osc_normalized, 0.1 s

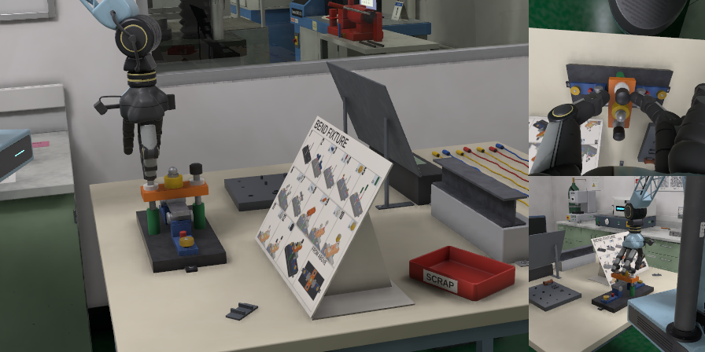R 534 -22 178, -1 0 -100, -36 93 0, 34, tips 0 -24 175, 30 124 157, 0 33 180, -30 124 157. Base. Camera 1008 -1710 642, -13 95 -27, 99 12 -4

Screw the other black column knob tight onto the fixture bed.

[0.026, 0.045, 0.000, 0.000, 0.000, 0.000, 0.64, 0.000, 0.000, 0.000, 0.000, 0.000, 0.000, 0.000, -0.011, -0.004, 0.000, 0.000, 0.000, 0.000, 0.000, 0.000]
